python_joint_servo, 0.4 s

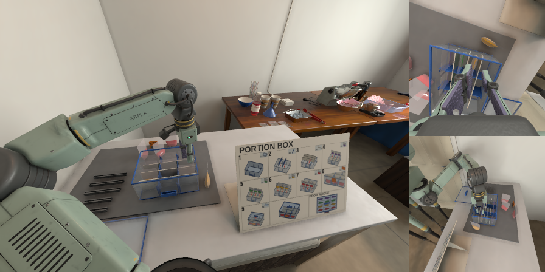R joints -49 111 72 116 -117 -96 14, 612 -100 165, 0 -1 -100, -100 -8 0, 20. Torso joints 618. Base. Camera 238 -30 542, 75 -27 -60, -34 -94 0
arm.servo_j([-0.859, 1.929, 1.248, 2.017, -2.042, -1.677, 0.244])
arm.gripper.move(0.020)
torso.move(0.618)
base.move(0.000, 0.000, 0.000)

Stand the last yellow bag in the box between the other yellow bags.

arm.servo_j([-0.817, 1.932, 1.242, 2.035, -2.044, -1.672, -0.122])
